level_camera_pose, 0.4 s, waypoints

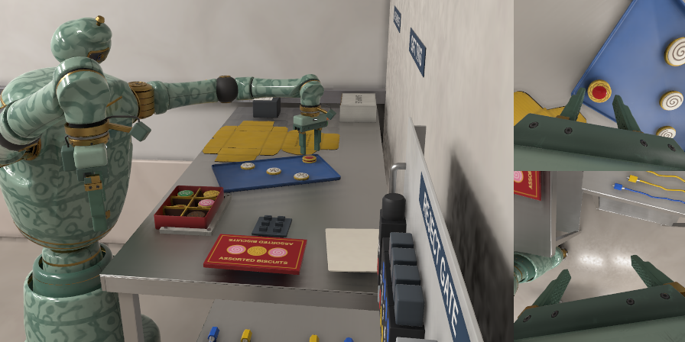R -277 383 862, 0 100 1, 26 1 -96, 110. L 164 602 1807, 0 100 -2, -82 -1 -57, 51. Base. Camera 651, -1 35 94, 100 3 0
R431596465500600501526501404110 L541650702500600498418499443051 B500500500

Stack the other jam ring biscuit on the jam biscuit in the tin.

L541657702501600498418500443055
